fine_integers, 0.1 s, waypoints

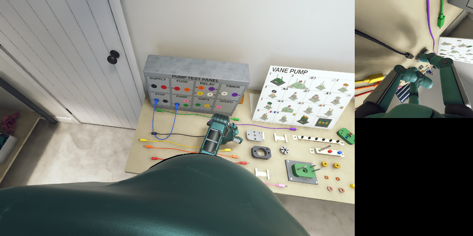R 517 -151 884, 40 -65 -64, 34 -55 76, 34, tips 0 29 107, 20 12 153, -20 12 152. Base. Head 18 61. Camera 93 21 1688, 47 16 -87, 32 -95 0
51675,-15095,88422,21988,6302,2832,3424,0,2943,10664,2031,1173,15252,-2025,1169,15240,0,0,0,3206,10565

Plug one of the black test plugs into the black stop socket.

51667,-15095,88320,22002,6235,2854,3384,0,2932,10610,2018,1160,15196,-2017,1159,15200,-11,0,9,3188,10565
